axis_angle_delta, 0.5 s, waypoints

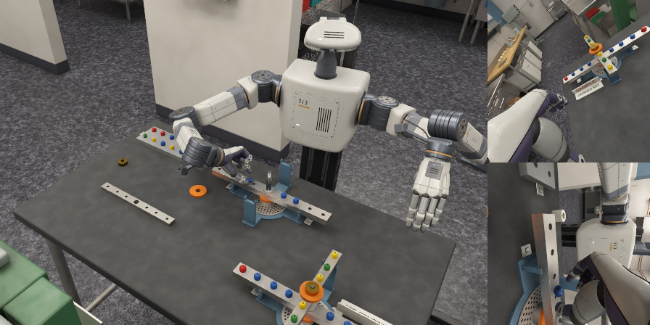R 472 -112 84, -16 69 -71, -98 -22 0, 23, tips 15 20 125, 15 74 126, 7 43 74, -10 40 66, -21 39 59. L 557 383 213, 0 0 -100, -100 0 0, 96, tips 15 12 123, 21 -106 124, 4 -106 125, -13 -107 122, -28 -104 102. Base. Camera 1465 308 971, -73 -32 -61, -41 91 2

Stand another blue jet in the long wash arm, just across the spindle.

right position: 0.0 0.0 -1.3; rotation: 0.10 0.08 0.99 0.8; gripper: 2.3; thumb: 0.0 0.0 0.0; index: 0.0 0.0 0.0; ring: 0.0 0.0 0.0; little: 0.0 0.0 0.0
left position: 0.0 0.0 0.0
base: 0.0 -0.1 0.0
